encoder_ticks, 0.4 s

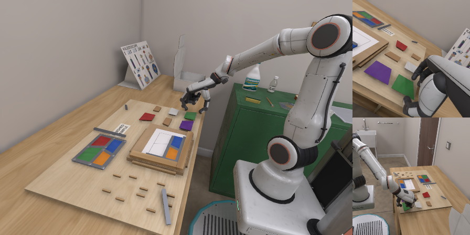R joints 55 1 120 29 57 -94, 434 -296 47, -1 11 -99, 100 -2 -1, 36, tips 21 27 165, 21 106 166, 9 62 105, -14 58 94, -30 56 85. Torso joints 401. Base. Camera 391 541 484, 13 -85 -51, -97 -22 12
2671,2064,3410,2381,2702,979,36,21,27,165,21,106,166,9,62,105,-14,58,94,-30,56,85,401,0,0,2048

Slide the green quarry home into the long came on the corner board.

2670,2061,3412,2380,2702,980,36,21,27,165,21,107,166,9,62,105,-14,58,94,-30,56,85,401,0,0,2048
